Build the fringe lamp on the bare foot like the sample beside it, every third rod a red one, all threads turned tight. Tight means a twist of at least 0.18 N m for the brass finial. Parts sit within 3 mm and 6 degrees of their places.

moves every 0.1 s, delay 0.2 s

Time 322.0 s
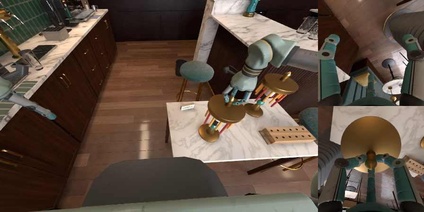C549 R587604349500600499599500483021t500481646i516510647m485509646e628540292 L396574302500600500600500507142t500582647i571459647m429459647e358534246

R499498499500573500500m515489491
R499498499500573500500
R499498499500573499500i483489490
R499498499500573500500t500514493
R499498499500572500500
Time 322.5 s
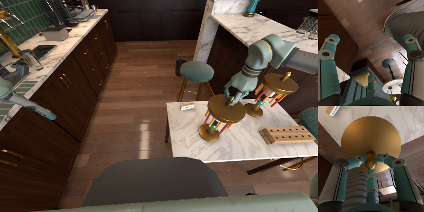C549 R587604349500600500542500409021t500481646i516510647m485509646e629543292 L396574302500600500600500507142t500582647i571459647m429459647e358534246

R499498500500572500500
R499498500500572500500
R500498500500573500500
R500498500500573500500
R500498500500573500500m514489491
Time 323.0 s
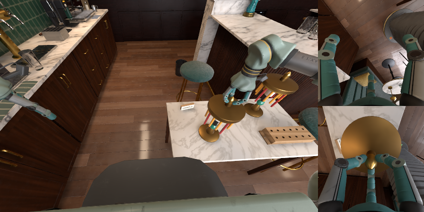C549 R587604350500600500449500414021t500481646i516509647m485509646e629547293 L396574302500600500600500507142t500582647i571459647m429459647e358534246

R500497499500573500500m514488491
R501497499500573500500m513488491e497505504
R501498499500565500500t500516492i479490488m515486489
R501498498500552500500t500518491i476490486m516484488
R500498498500494500500t500520490i473490484m517482486
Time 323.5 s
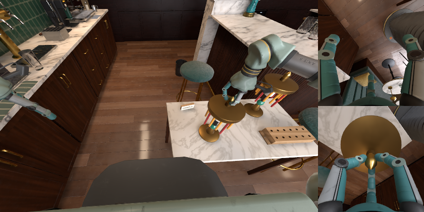C549 R587604350500600500400500492021t500481646i518507647m486510646e629550293 L396575302500600500600500507142t500582647i571459647m429459647e358534246

Ri472491484
Rm516481487
hold
hold
R500498499500505500500i476487485m519483486
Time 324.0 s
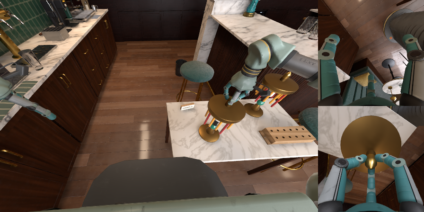C549 R587604350500600500400500497020t500481646i516509646m485509646e629549293 L396574302500600500600500507142t500582647i571459647m429459647e358534246

R500498499500511500500
R500498499500516500500
R500498499500518500500
R500498499500519500500
R500498498500518500500i474490485
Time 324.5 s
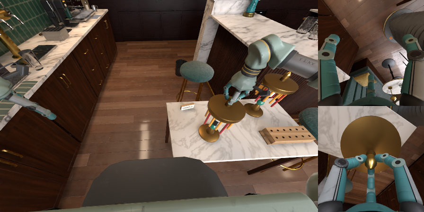C549 R587604350500600500400500506020t500481646i517508646m485509646e628550293 L396574302500600500600500507142t500582647i571459647m429459647e358534246

R500498498500513500500
R500498498500508500500t501520490i472492485m516481487
hold
hold
hold
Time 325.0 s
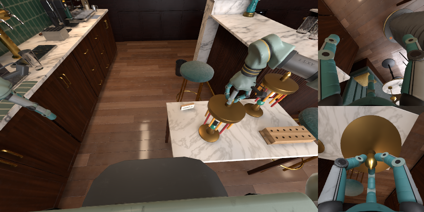C549 R587604350500600500403500524020t500481646i518507647m486510646e628551293 L396574302500600500600500507142t500582647i571459647m429459647e358534246

Rt501515493i478494489m514488491
Rt500505498i492498497m505496497
Rt500499500i501500500m500502500
Rt500498500i501501500m499503500
Rt500497500i502502500m498503500
